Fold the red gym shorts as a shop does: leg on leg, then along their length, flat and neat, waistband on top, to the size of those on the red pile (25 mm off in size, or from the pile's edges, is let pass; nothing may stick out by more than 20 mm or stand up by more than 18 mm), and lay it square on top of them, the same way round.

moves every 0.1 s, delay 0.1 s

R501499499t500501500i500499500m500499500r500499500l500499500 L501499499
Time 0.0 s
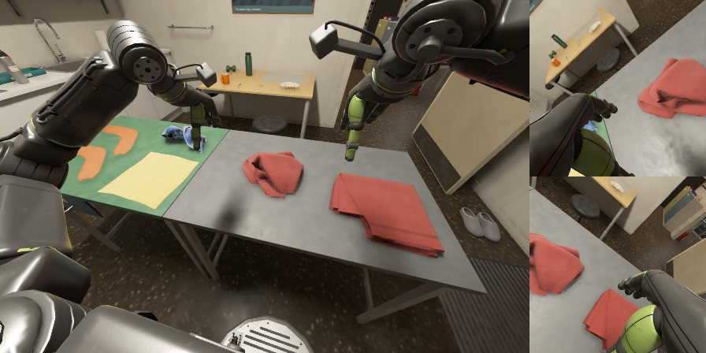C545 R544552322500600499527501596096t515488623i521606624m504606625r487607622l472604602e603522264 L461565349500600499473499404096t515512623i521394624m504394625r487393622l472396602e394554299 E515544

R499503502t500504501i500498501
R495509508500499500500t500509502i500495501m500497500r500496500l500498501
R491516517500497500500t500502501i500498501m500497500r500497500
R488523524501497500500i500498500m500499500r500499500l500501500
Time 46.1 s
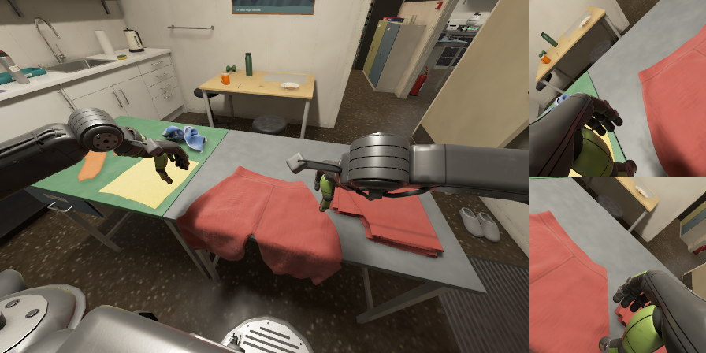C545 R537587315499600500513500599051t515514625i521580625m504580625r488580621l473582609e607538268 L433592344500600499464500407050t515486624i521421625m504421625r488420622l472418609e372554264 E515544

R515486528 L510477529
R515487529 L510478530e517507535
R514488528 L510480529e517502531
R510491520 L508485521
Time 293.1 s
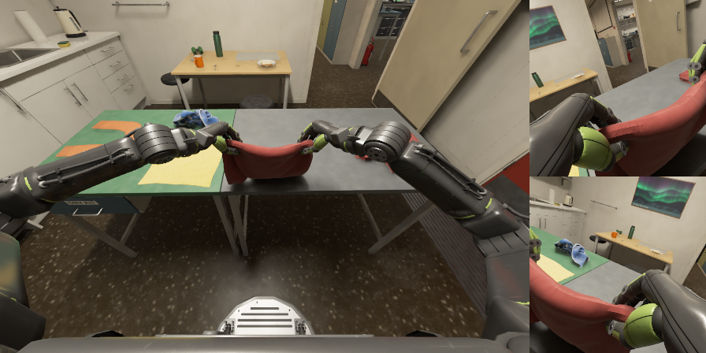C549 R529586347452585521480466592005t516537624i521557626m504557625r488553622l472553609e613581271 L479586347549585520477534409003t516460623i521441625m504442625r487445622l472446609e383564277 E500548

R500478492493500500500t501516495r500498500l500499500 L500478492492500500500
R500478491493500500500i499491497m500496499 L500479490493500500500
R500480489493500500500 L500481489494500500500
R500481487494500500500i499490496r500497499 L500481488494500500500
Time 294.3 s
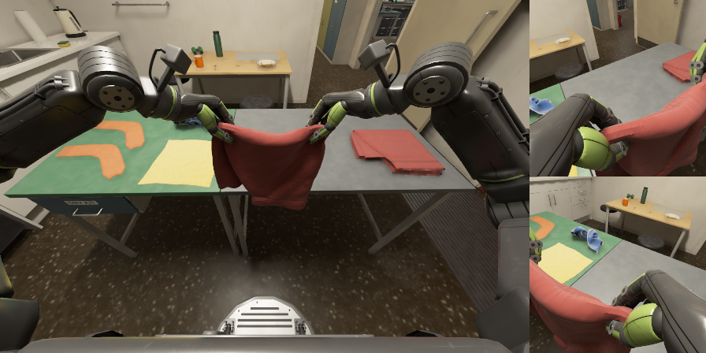C549 R529564331452587493480497598005t515536625i521556626m503556625r487552622l472552609e612566279 L479564330549587492478503403003t516460623i521441625m504442625r487445622l472446609e384550279 E500548

R500491479496499500500t501518494 L500491480495500500500
R500492479496499500500 L499492479496500500500
R500493479496500500500 L500493479496500501500
R500494479496500500500t502518494 L500494479496500501500
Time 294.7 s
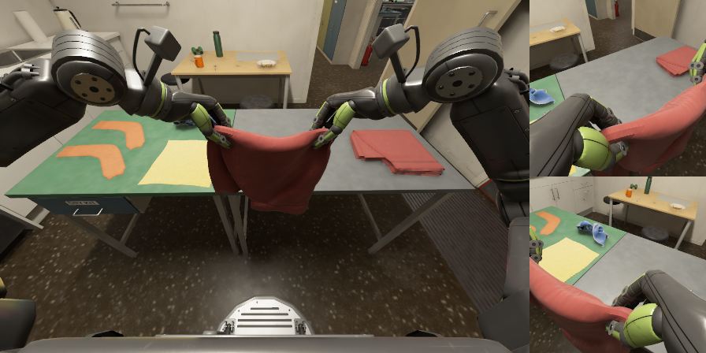C549 R528561322451586487480504598005t515536625i521556626m503556625r487552622l472551609e613563278 L479561321549586485477496403003t516460623i521441625m504442625r487445622l472446609e382548277 E500548

R500494479496500500500 L500494478496500500500e496493494
R500495478496500500500 L499495478496500500500
R500496478496500500500 L500496479496500500500
R500497479496500500500 L500497479496501500500
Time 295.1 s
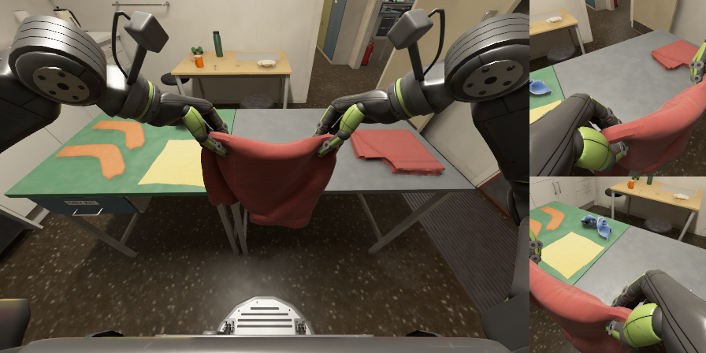C549 R528559313451585482480509598005t515536625i521556626m503556625r487552622l472551609e615561277 L479559312548585480478490403003t516460623i521441625m504442625r487445622l472446609e381545275 E500548

R500498484497500500500 L500498483497501500500
R500498489498499500500 L500499488498500500500
R501498494
hold
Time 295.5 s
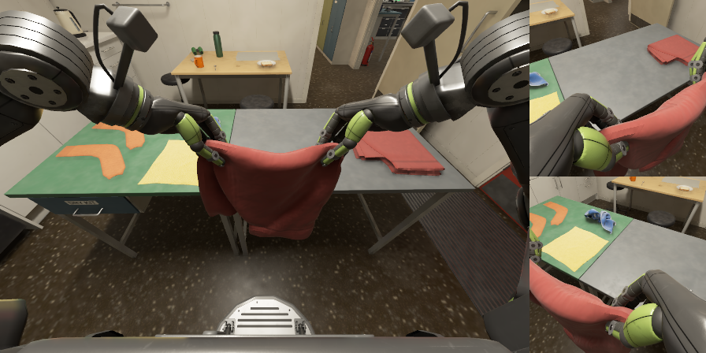C549 R528558306451584478480514597005t515536625i521556626m503556625r487552622l472551609e616560276 L479558305548584476477486404003t516460623i521441625m504442625r487445622l472446609e380544274 E500548

R500499499
hold
hold
L500498498
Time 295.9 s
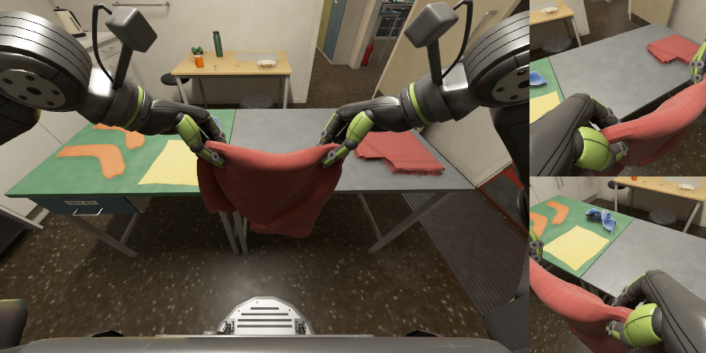C549 R528558305451584477479514597005t515536625i521556626m503556625r487552622l472551609e616560276 L479558305548584476477486404003t516460623i521441625m504442625r487445622l472446609e380544274 E500548

R500499498
R500498497
hold
hold
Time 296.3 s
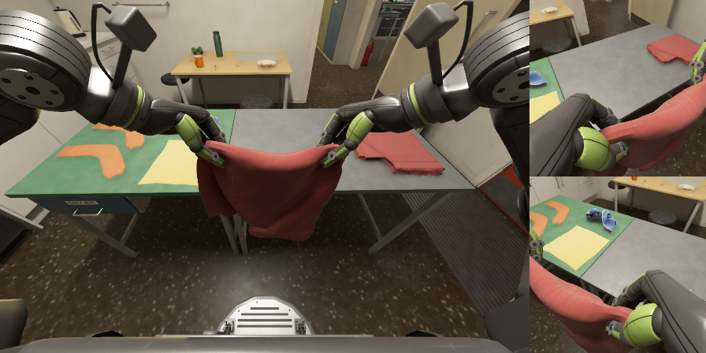C549 R528558305451584477479514597005t515536625i521556626m503556625r487552622l472551609e616560276 L479558304548584476477486404003t516460623i521441625m504442625r487445622l472446609e380544274 E500548

hold
hold
hold
hold
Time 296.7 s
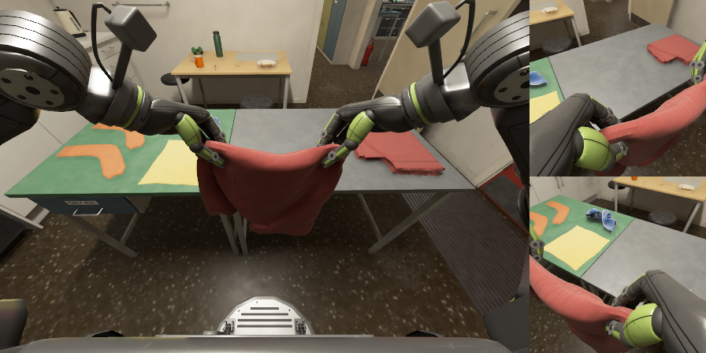C549 R528558305451584477479514597005t515536625i521556626m503556625r487552622l472551609e616560276 L479558304548584476477486404003t516460623i521441625m504442625r487445622l472446609e380544274 E500548

hold
hold
hold
hold
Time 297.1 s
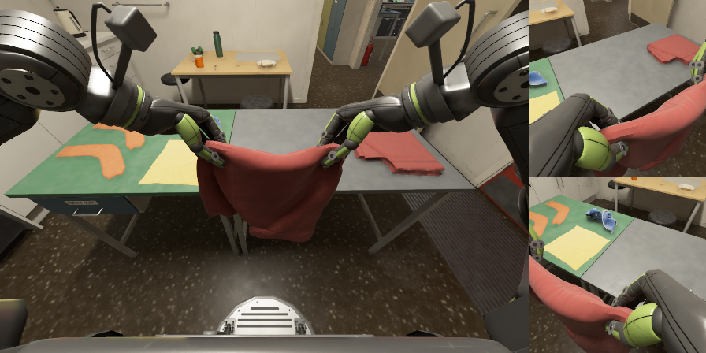C549 R528558305451584477479514597005t515536625i521556626m503556625r487552622l472551609e616560276 L479558304548584476477486404003t516460623i521441625m504442625r487445622l472446609e380544274 E500548

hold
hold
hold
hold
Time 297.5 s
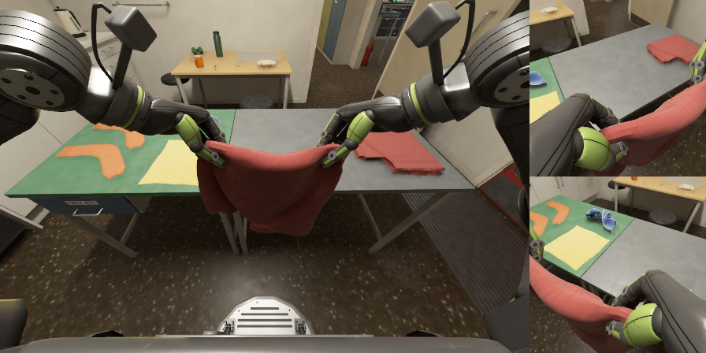C549 R528558305451584477479514597005t515536625i521556626m503556625r487552622l472551609e616560276 L479558304548584476477486404003t516460623i521441625m504442625r487445622l472446609e380544274 E500548

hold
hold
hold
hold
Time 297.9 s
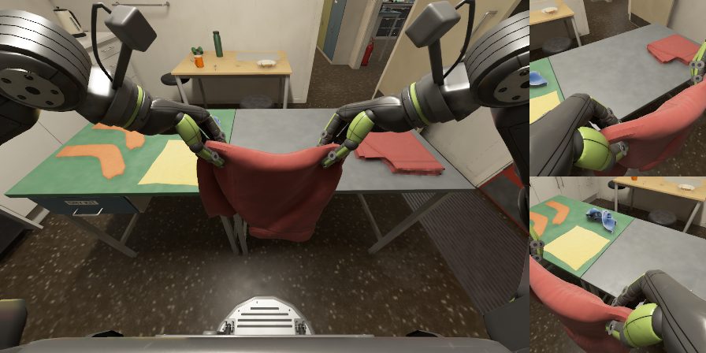C549 R528558305451584477479514597005t515536625i521556626m503556625r487552622l472551609e616560276 L479558304548584476477486404003t516460623i521441625m504442625r487445622l472446609e380544274 E500548

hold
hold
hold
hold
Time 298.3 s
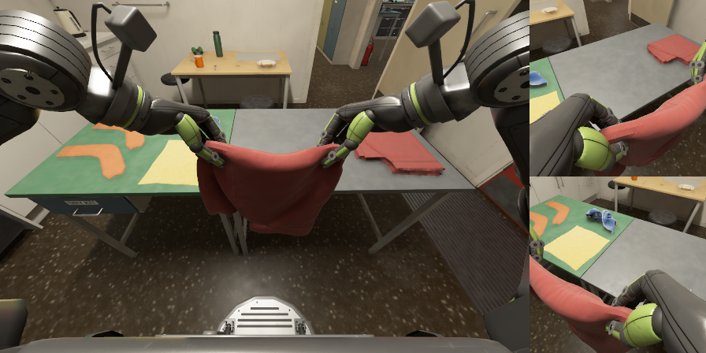C549 R528558305451584477479514597005t515536625i521556626m503556625r487552622l472551609e616560276 L479558304548584476477486404003t516460623i521441625m504442625r487445622l472446609e380544274 E500548

B501498500
B503493500
B507486500
B510479500
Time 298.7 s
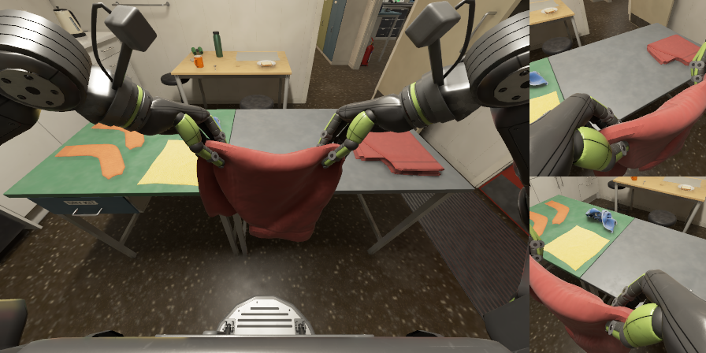C549 R528558305451584477479514597005t515536625i521556626m503556625r487552622l472551609e617560276 L479558304549584476477486404003t516460623i521441625m504442625r487445622l472446609e381544274 E500548

B513473499
B516467499
L501499500 B518462499
B520457499
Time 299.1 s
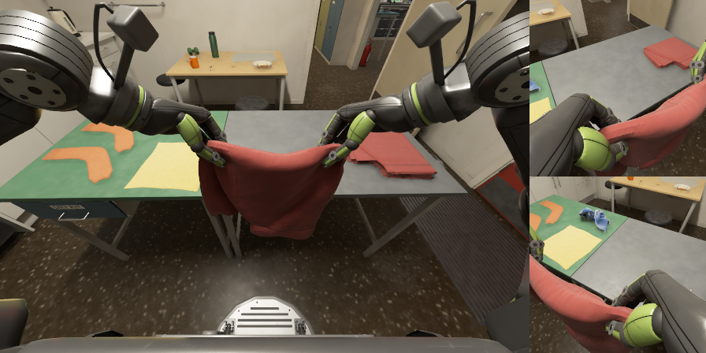C549 R529558305451584477479514597005t515536625i521556626m503556625r487552622l472551609e617560276 L479558304548584476477486404003t516460623i521441625m504442625r487445622l472446609e381544274 E500548

B522453499
B525448499
B527445498
B528442498
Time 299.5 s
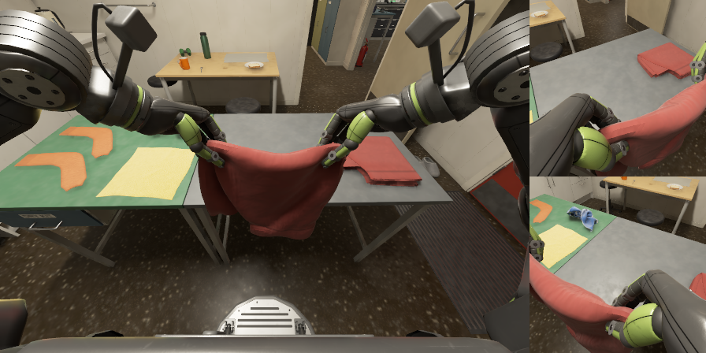C549 R528558305451584477479514597005t515536625i521556626m503556625r487552622l472551609e617560276 L479558305549584476477486404003t516460623i521441625m504442625r487445622l472446609e381544274 E500548

B528440498
B529438499
B530437499
B531436498
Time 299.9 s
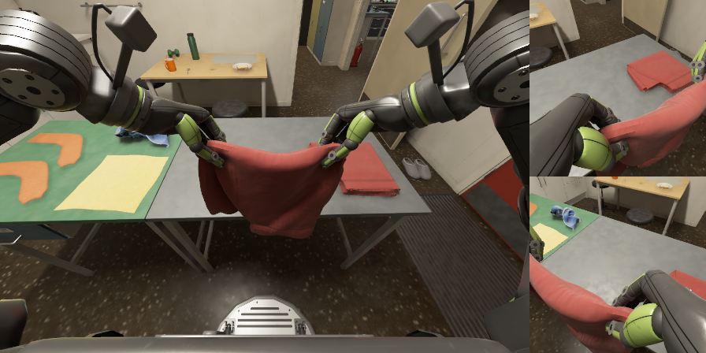C549 R528558305451584477479514597005t515536625i521556626m503556625r487552622l472551609e616560276 L479558304548584476477486404003t516460623i521441625m504442625r487445622l472446609e380544274 E500548

B530437498
B530437499
B528440499
B527442498
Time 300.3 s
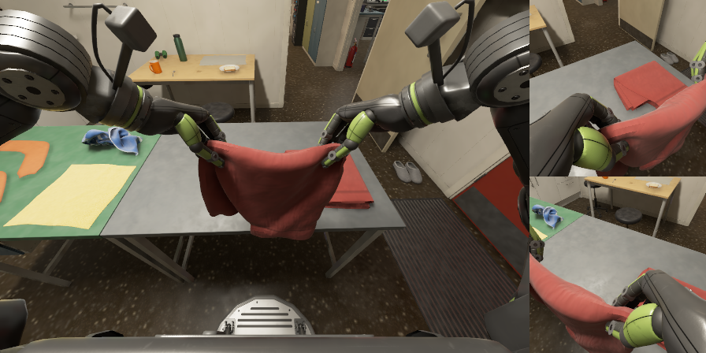C549 R528558305451584477479514597005t515536625i521556626m503556625r487552622l472551609e616560276 L479558304548584476477485404003t516460623i521441625m504442625r487445622l472446609e380544273 E500548

B526445498
B525449499
B523453499
B520458499
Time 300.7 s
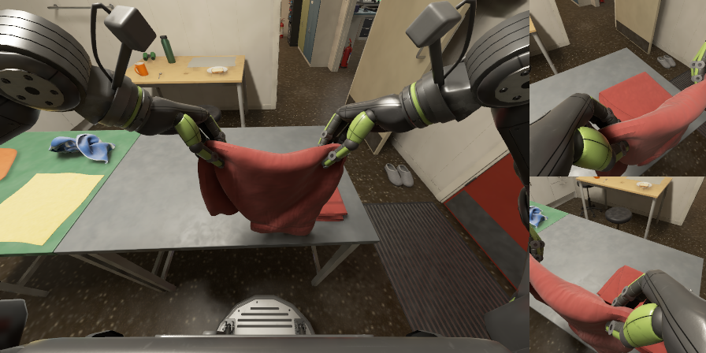C549 R528558305451584477479514597005t515536625i521556626m503556625r487552622l472551609e615560276 L479558304548584476477486404003t516460623i521441625m504442625r487445622l472446609e380544274 E500548

B517463499
B515468499
B513474499
B510480500
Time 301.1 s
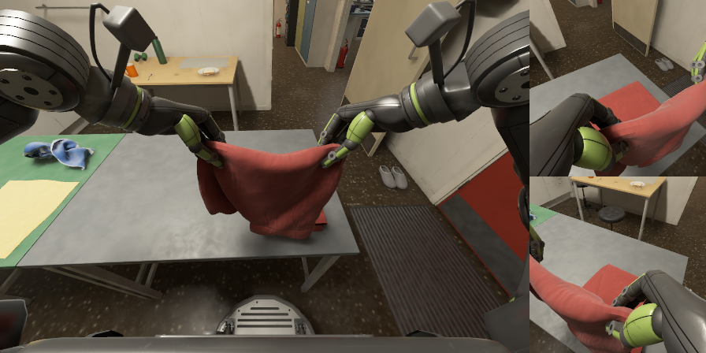C549 R528558305451584477479514597005t515536625i521556626m503556625r487552622l472551609e615560276 L478558304548584476477486404003t516460623i521441625m504442625r487445622l472446609e379544273 E500548

B506486500
B503493500
hold
hold
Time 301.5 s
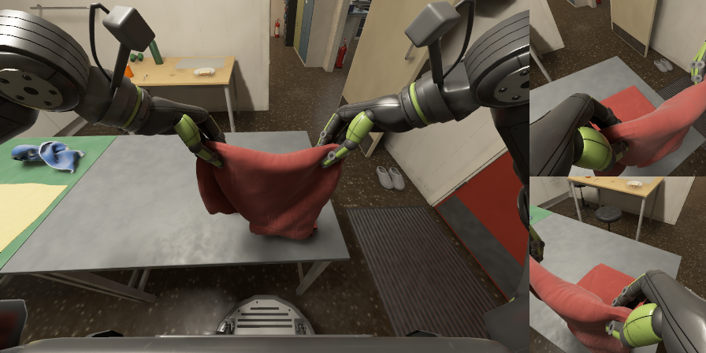C549 R528558305451584477479514597005t515536625i521556626m503556625r487552622l472551609e615560275 L478558304548584476477485404003t516460623i521441625m504442625r487445622l472446609e379544273 E500548

hold
hold
hold
hold
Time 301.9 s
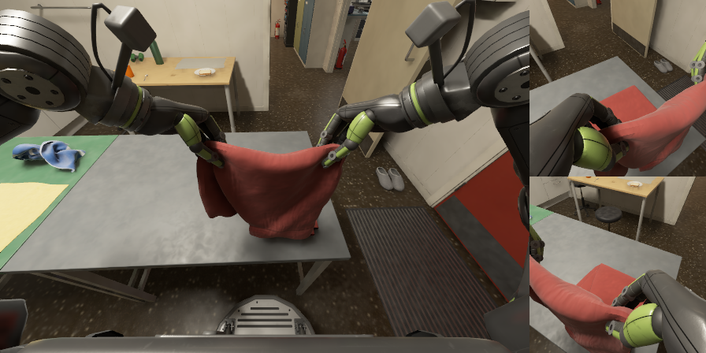C549 R528558305451584477479514597005t515536625i521556626m503556625r487552622l472551609e616560276 L479558304549584476477486404003t516460623i521441625m504442625r487445622l472446609e381544274 E500548

hold
hold
hold
R500499499
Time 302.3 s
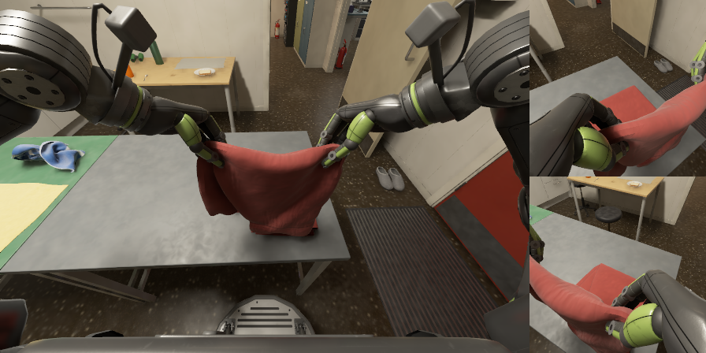C549 R528558305451584477479514597005t515536625i521556626m503556625r487552622l472551609e616560276 L479558304548584476477486404003t516460623i521441625m504442625r487445622l472446609e380544274 E500548

L500499499
hold
hold
hold
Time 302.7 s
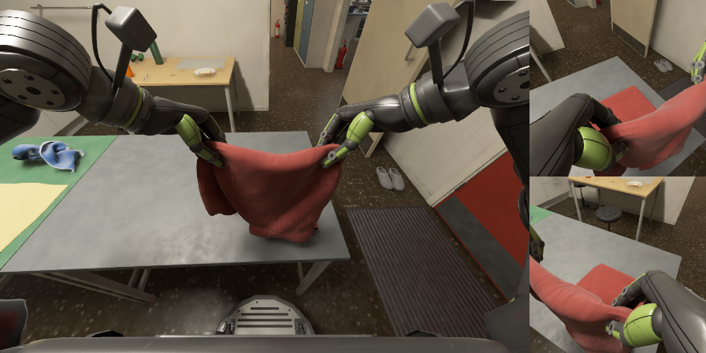C549 R528558305451584477479514597005t515536625i521556626m503556625r487552622l472551609e616560276 L479558304548584476477486404003t516460623i521441625m504442625r487445622l472446609e380544274 E500548

hold
hold
hold
hold
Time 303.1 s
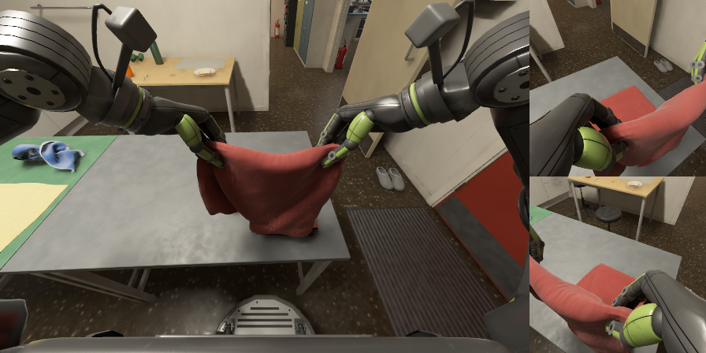C549 R528558305451584477479514597005t515536625i521556626m503556625r487552622l472551609e616560276 L479558304548584476477486404003t516460623i521441625m504442625r487445622l472446609e380544274 E500548

hold
hold
hold
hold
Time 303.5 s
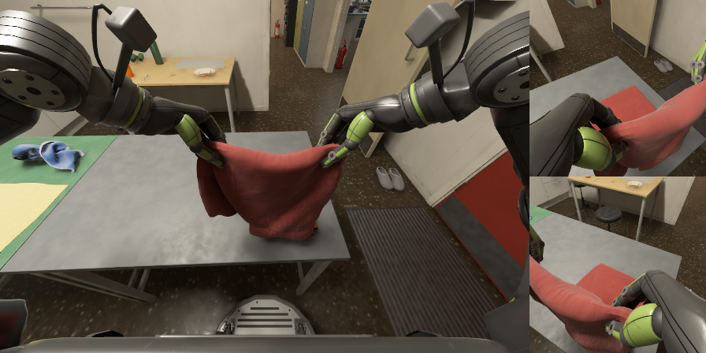C549 R528558305451584477479514597005t515536625i521556626m503556625r487552622l472551609e616560276 L479558304548584476477486404003t516460623i521441625m504442625r487445622l472446609e380544274 E500548

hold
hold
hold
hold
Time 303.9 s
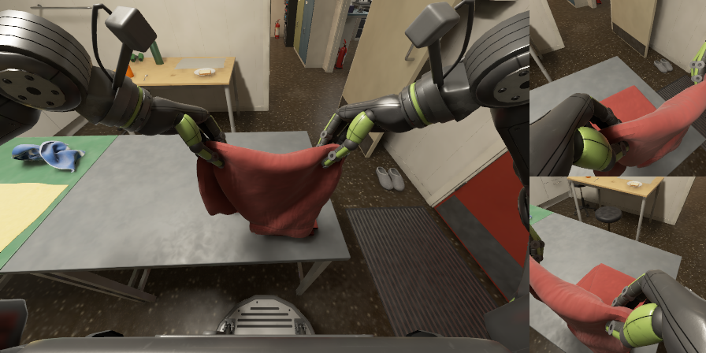C549 R528558305451584477479514597005t515536625i521556626m503556625r487552622l472551609e616560276 L479558304548584476477486404003t516460623i521441625m504442625r487445622l472446609e380544274 E500548

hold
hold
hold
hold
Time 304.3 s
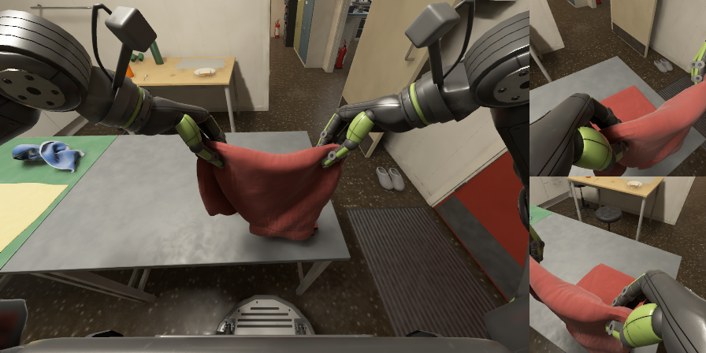C549 R528558305451584477479514597005t515536625i521556626m503556625r487552622l472551609e616560276 L479558304548584476477486404003t516460623i521441625m504442625r487445622l472446609e380544274 E500548

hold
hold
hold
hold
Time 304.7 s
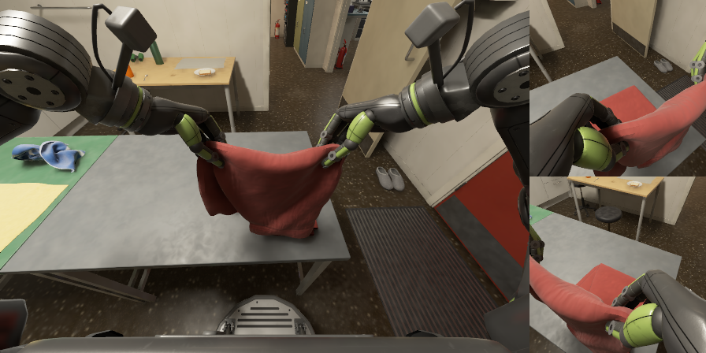C549 R528558305451584477479514597005t515536625i521556626m503556625r487552622l472551609e616560276 L479558304548584476477486404003t516460623i521441625m504442625r487445622l472446609e380544274 E500548

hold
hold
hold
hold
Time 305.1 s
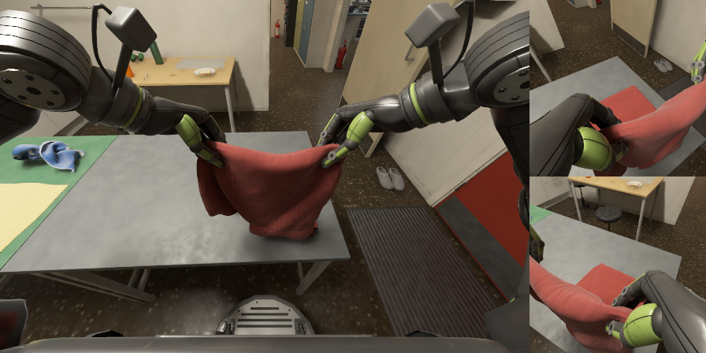C549 R528558305451584477479514597005t515536625i521556626m503556625r487552622l472551609e616560276 L479558304548584476477486404003t516460623i521441625m504442625r487445622l472446609e380544274 E500548

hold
R501500500499500500500 L501500499499500500500
R503502501498500500500 L503501500498500500500
R505504503497499500500 L505504501497499500500
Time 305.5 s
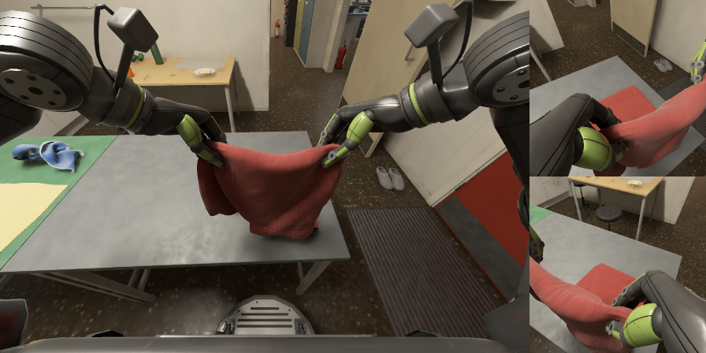C549 R529558305451584476479515597005t515536625i521556626m503556625r487552622l472551609e616560276 L479559304548584475477485404003t516460623i521441625m504442625r487445622l472446609e380544274 E500548

R506505504496499500500 L506505502496499500500
R506506504496499500500 L506506502496499500500
R505507504496499499500 L505506502496499500500
R503507505496500499500 L503507502497499500500
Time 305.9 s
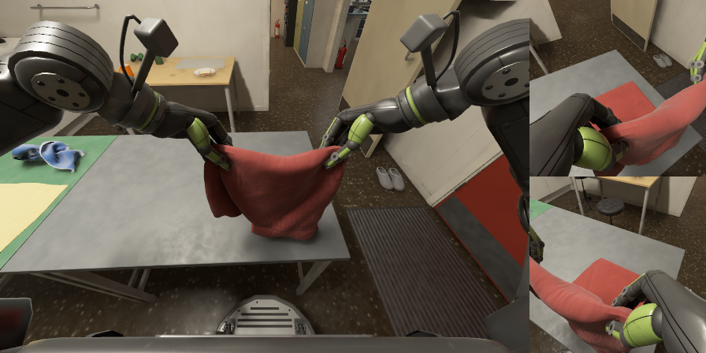C549 R531561307452583471478521595005t515536625i521556626m503556625r487552622l472551609e617562274 L482561305549582471479479405003t516460623i521441625m504442625r487445622l472446609e382544277 E500548

R502507505496500500500 L502507503497499500500
R501508504496499500500 L501507503496500500500
R501508504496500500500 L501508504496500500500
R500508504496500500500 L500508504496500500500
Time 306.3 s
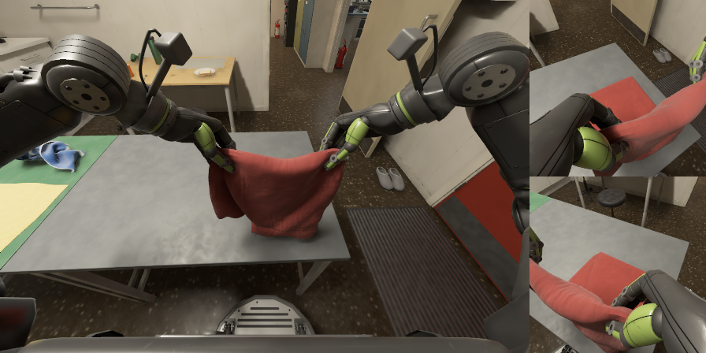C549 R532565309452581465477527594005t515536625i521556626m503556625r487552622l472551609e616564274 L483565307549581467480474406003t516460623i521441625m504442625r487445622l472446609e384546279 E500548

R500508505497500500500 L500508504496500500500
R500508504497500500500 L500508504496500500500
R500508504497500500500 L500508504497500500500
R500508504497500500500 L500508504497500500500
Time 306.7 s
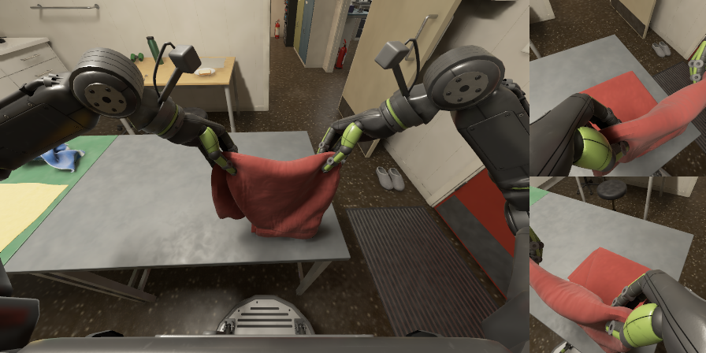C549 R532569312452578461477532592005t515536625i521556626m503556625r487552622l472551609e616566275 L483569309549579462480468408003t516460623i521441626m504442625r487445622l472446609e385548280 E500548

R500508504496500499500 L500508504497500500500
R500508505496500499500 L500508505497500500500
R500508505497500500500 L499508505497500500500
R500508505498500500500 L499507505497500500500
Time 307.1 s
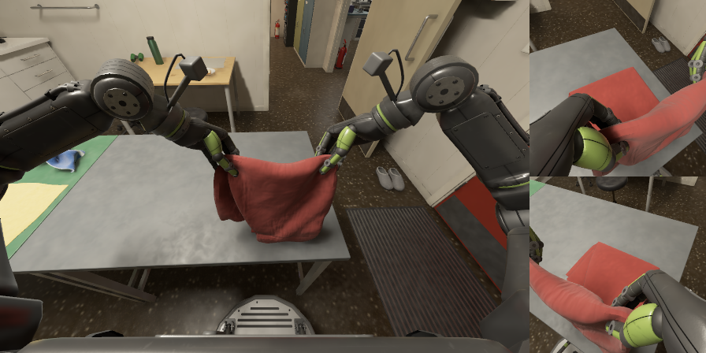C549 R532573314452576457477537590005t515536625i521556626m503556625r487552622l472551609e615567276 L483573312549577458480464409003t516460623i521441626m504442625r487445622l472446609e385550281 E500548

R500507505497500500500 L500507505497500500500
R500507505497500500500 L500507506497500500500
R500507505498500500500 L500507506497500500500
R499507506498500500500 L499507506498500500500
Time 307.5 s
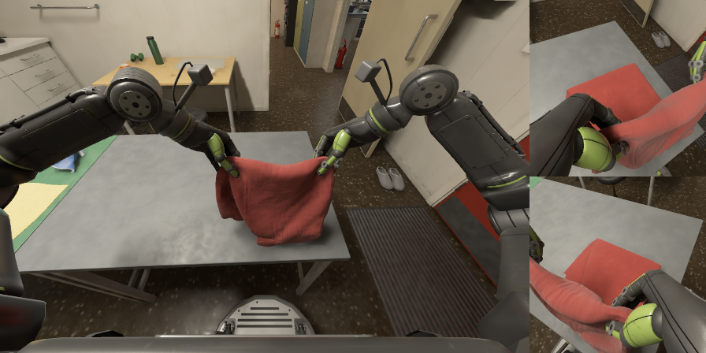C549 R532577316452574453477541588005t515536625i521556626m503556625r487552622l472551609e613569276 L483577314549575455479459411003t516460623i521441626m504442625r487445622l472446609e386552282 E500548

R499507506498500500500 L499507505498500500500
R500507506498500500500 L499507506498500500500
R500506506497500500500 L499507506498500500500
R499506506 L499506506497499500500
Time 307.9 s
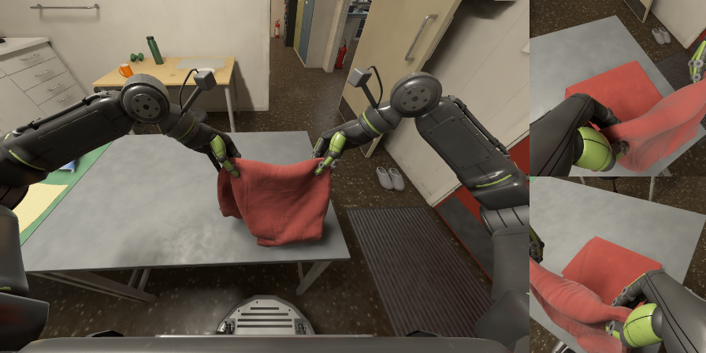C549 R532581320452573451477544587005t515536625i521556626m503556625r487552622l472551609e612571277 L483581317549573452479456413003t516460623i521441626m504442625r487445622l472446609e387554283 E500548

R499506506498500499500 L500506506
R499504504 L500504505499500500500
R499502502499500500500 L499502502499500500500
R500500501 L499500500
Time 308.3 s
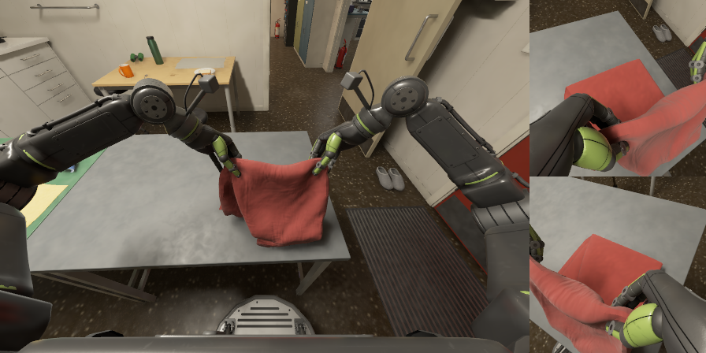C549 R532583322453572449477547586005t515536625i521556626m503556625r487552622l472551609e610572279 L483583320549571450480454414003t516460623i521441626m504442625r487445622l472446609e389556284 E500548

hold
hold
hold
hold
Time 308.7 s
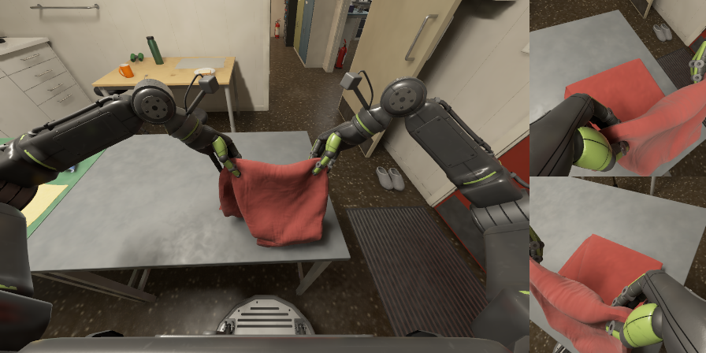C549 R532584322452571448477547585005t515536625i521556626m503556625r487552622l472551609e610572279 L483584320549571450480453414003t516460623i521441626m504442625r487445622l472446609e389556284 E500548

hold
L500498498
hold
hold
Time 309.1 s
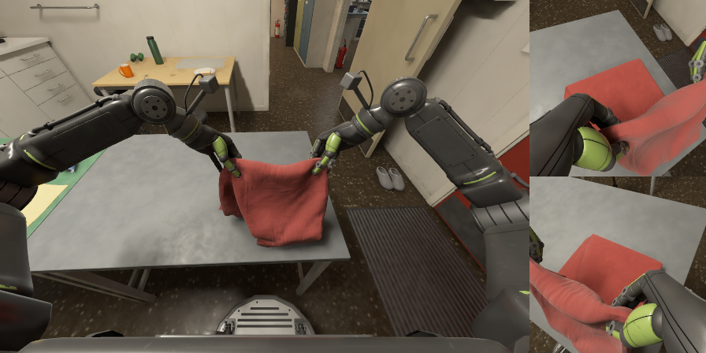C549 R532584322452571448477547585005t515536625i521556626m503556625r487552622l472551609e610572279 L483583320549571450480453414003t516460623i521441626m504442625r487445622l472446609e389556284 E500548

hold
hold
hold
hold
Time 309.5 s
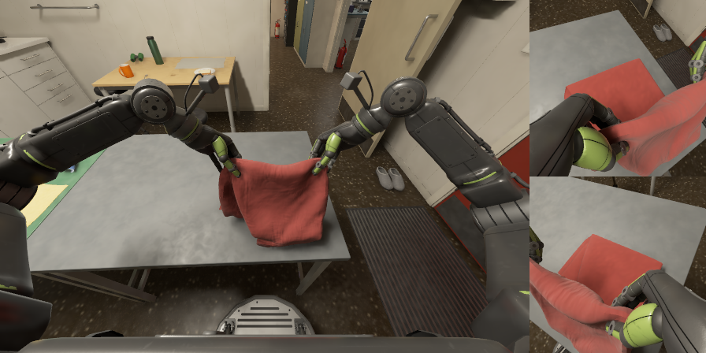C549 R532584322452571448477547585005t515536625i521556626m503556625r487552622l472551609e610572279 L483583320549571450480453414003t516460623i521441626m504442625r487445622l472446609e389556284 E500548

hold
hold
hold
hold
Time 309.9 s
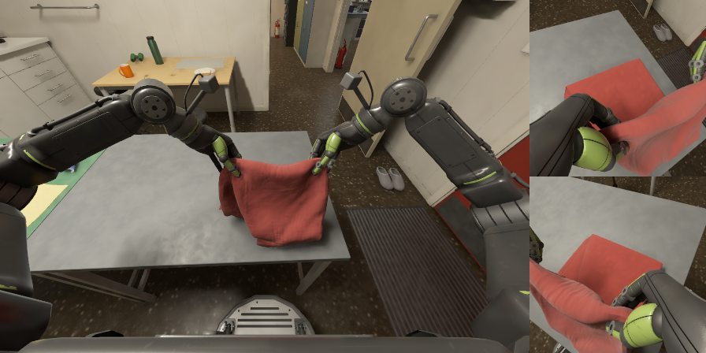C549 R532584322452571448477547585005t515536625i521556626m503556625r487552622l472551609e610572279 L483583320549571450480453414003t516460623i521441626m504442625r487445622l472446609e389556284 E500548

hold
R500500501 L500500501499501500500
R500501503499500500500 L499501503
R499503505498500500500 L499503506499500499500
R499504507 L500504507498500499500
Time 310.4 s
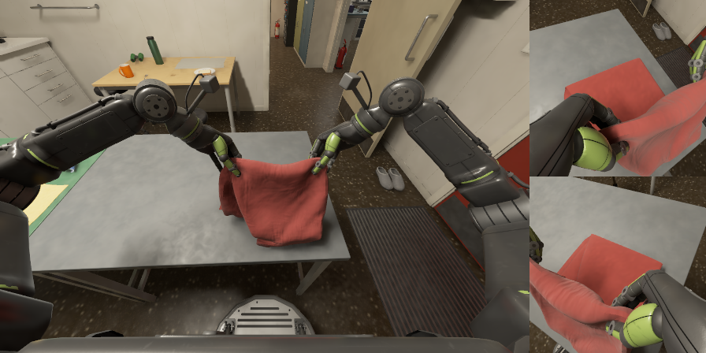C549 R532584324452571448477548585005t515536625i521556626m503556625r487552622l472551609e610572280 L482584321549571449479452414003t516460623i521441626m504442625r487445622l472446609e389556285 E500548

R499504507499500500500 L500504508498500500500
R500504507498501500500 L499504508
R500504507 L499505507498500500500e503498503
R499504508499500500500 L499505507e503499503
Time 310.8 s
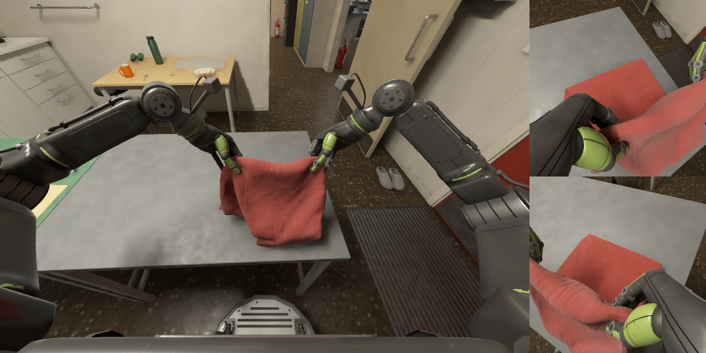C549 R532586327452569446478550584005t515536625i521556626m503556625r487552622l472551609e608573281 L482586324549569447479451416003t516460623i521441626m504442625r487445622l472446609e391558286 E500548

R499504508498500500500 L499504508499500500500
R499504507498500500500 L499504508498500500500
R499504507498500500500 L500504508498500500500
R499504507 L500505508
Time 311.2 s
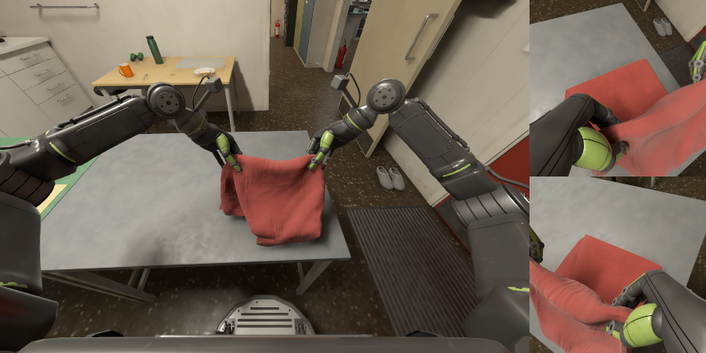C549 R532588331452568444478552582005t515536625i521556626m503556625r487551622l472551609e605573283 L482588329549567445479448417003t516460623i521441626m504442625r487445622l472446609e392557287 E500548

R499504507499500500500 L499505508499500500500
R500504507499500500500 L499504507498500500500
R500504508499500500500 L499504507
R499504508499500500500 L499505507499500500500
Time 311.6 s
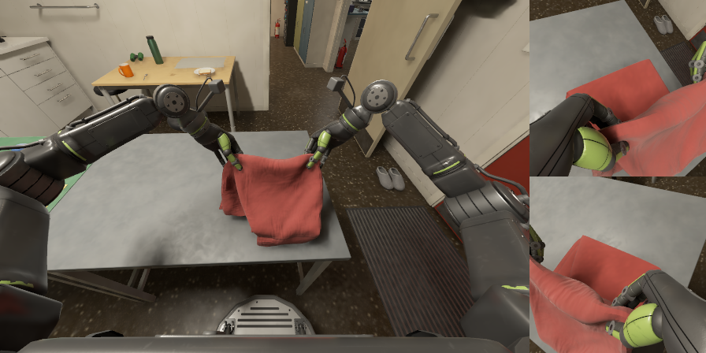C549 R531591334452566443478554581005t515536625i521556626m503556625r487551622l472551609e603574285 L482591332549566443479446419003t516460623i521441626m504442625r487445622l472446609e395558289 E500548

R499505507 L499505508
R499505507499500500500 L499504508499500500500
R499505507 L499504507499500500500
R499505507499500500500 L499505507499500500500
